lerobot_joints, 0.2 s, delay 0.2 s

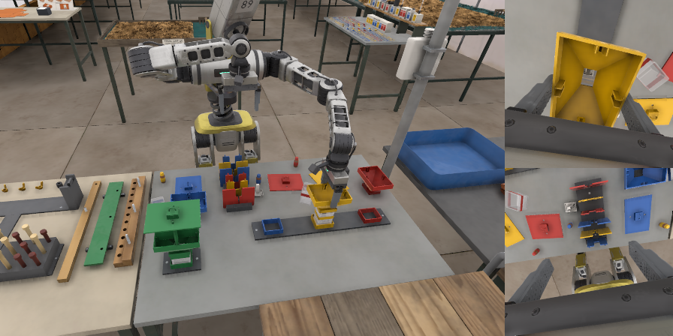R joints 115 17 -85 102 -64 97 -92, 342 -5 1174, 0 0 -100, 0 -100 0, 110. L joints 87 27 -97 47 94 -82 -74, 598 256 952, 0 -1 -100, -100 7 0, 89. Torso joints 463. Base. Camera 1273 -194 1651, -76 20 -61, 23 97 3
{"right_j1.pos": 114.7, "right_j2.pos": 16.7, "right_j3.pos": -84.6, "right_j4.pos": 101.9, "right_j5.pos": -64.2, "right_j6.pos": 96.8, "right_j7.pos": -92.0, "right_grip.pos": 100, "left_j1.pos": 87.0, "left_j2.pos": 26.8, "left_j3.pos": -97.0, "left_j4.pos": 47.5, "left_j5.pos": 94.1, "left_j6.pos": -81.8, "left_j7.pos": -73.7, "left_grip.pos": 81, "t1.pos": 463.0, "forward.pos": 0.0, "left.pos": 0.0, "turn_left.pos": 0.0}

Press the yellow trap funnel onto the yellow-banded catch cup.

{"right_j1.pos": 114.7, "right_j2.pos": 16.7, "right_j3.pos": -84.6, "right_j4.pos": 101.9, "right_j5.pos": -64.2, "right_j6.pos": 96.8, "right_j7.pos": -92.0, "right_grip.pos": 100, "left_j1.pos": 85.3, "left_j2.pos": 26.3, "left_j3.pos": -97.0, "left_j4.pos": 46.1, "left_j5.pos": 93.5, "left_j6.pos": -80.5, "left_j7.pos": -74.2, "left_grip.pos": 72, "t1.pos": 463.1, "forward.pos": 0.0, "left.pos": 0.0, "turn_left.pos": 0.0}
